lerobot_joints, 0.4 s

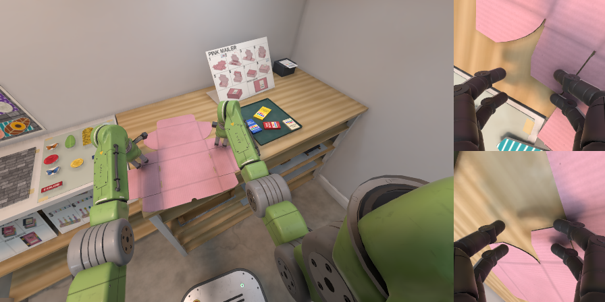R joints 0 9 63 34 151 95 -3, 694 -198 854, 45 -1 -89, -80 43 -41, 60, tips 18 -38 146, 18 38 147, -18 38 147, -18 -38 147. L joints -1 8 68 27 27 -91 53, 696 188 853, 46 0 -89, -81 -42 -41, 60, tips 18 38 146, 18 -38 147, -18 -38 147, -18 38 146. Torso joints 626. Base. Head -19 50. Camera 105 -23 1468, 61 -21 -76, -32 -95 0
{"right_j1.pos": -0.1, "right_j2.pos": 8.6, "right_j3.pos": 63.3, "right_j4.pos": 34.3, "right_j5.pos": 151.0, "right_j6.pos": 94.8, "right_j7.pos": -3.2, "right_grip.pos": 48, "right_thumb_x.pos": 18.4, "right_thumb_y.pos": -38.1, "right_thumb_z.pos": 146.4, "right_index_x.pos": 18.4, "right_index_y.pos": 38.4, "right_index_z.pos": 146.7, "right_middle_x.pos": -18.4, "right_middle_y.pos": 37.7, "right_middle_z.pos": 146.6, "right_ring_x.pos": -18.4, "right_ring_y.pos": -37.7, "right_ring_z.pos": 146.6, "left_j1.pos": -1.2, "left_j2.pos": 8.1, "left_j3.pos": 68.4, "left_j4.pos": 27.1, "left_j5.pos": 26.6, "left_j6.pos": -91.0, "left_j7.pos": 52.7, "left_grip.pos": 47, "left_thumb_x.pos": 18.4, "left_thumb_y.pos": 37.9, "left_thumb_z.pos": 146.4, "left_index_x.pos": 18.4, "left_index_y.pos": -37.7, "left_index_z.pos": 146.5, "left_middle_x.pos": -18.4, "left_middle_y.pos": -37.7, "left_middle_z.pos": 146.6, "left_ring_x.pos": -18.4, "left_ring_y.pos": 37.5, "left_ring_z.pos": 146.4, "t1.pos": 625.5, "forward.pos": 0.0, "left.pos": 0.0, "turn_left.pos": 0.0, "pan.pos": -18.9, "tilt.pos": 49.8}

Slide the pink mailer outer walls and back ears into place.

{"right_j1.pos": -0.2, "right_j2.pos": 8.8, "right_j3.pos": 62.7, "right_j4.pos": 34.2, "right_j5.pos": 151.2, "right_j6.pos": 94.2, "right_j7.pos": -2.8, "right_grip.pos": 57, "right_thumb_x.pos": 18.4, "right_thumb_y.pos": -38.2, "right_thumb_z.pos": 146.4, "right_index_x.pos": 18.4, "right_index_y.pos": 49.5, "right_index_z.pos": 147.2, "right_middle_x.pos": -18.4, "right_middle_y.pos": 37.7, "right_middle_z.pos": 146.6, "right_ring_x.pos": -18.4, "right_ring_y.pos": -37.7, "right_ring_z.pos": 146.7, "left_j1.pos": -1.1, "left_j2.pos": 8.3, "left_j3.pos": 67.7, "left_j4.pos": 26.9, "left_j5.pos": 26.5, "left_j6.pos": -90.4, "left_j7.pos": 52.4, "left_grip.pos": 47, "left_thumb_x.pos": 18.4, "left_thumb_y.pos": 38.0, "left_thumb_z.pos": 146.4, "left_index_x.pos": 18.4, "left_index_y.pos": -38.4, "left_index_z.pos": 146.9, "left_middle_x.pos": -18.4, "left_middle_y.pos": -38.4, "left_middle_z.pos": 146.9, "left_ring_x.pos": -18.4, "left_ring_y.pos": 51.1, "left_ring_z.pos": 147.0, "t1.pos": 625.1, "forward.pos": -38.7, "left.pos": -104.0, "turn_left.pos": 7.4, "pan.pos": -18.8, "tilt.pos": 49.8}
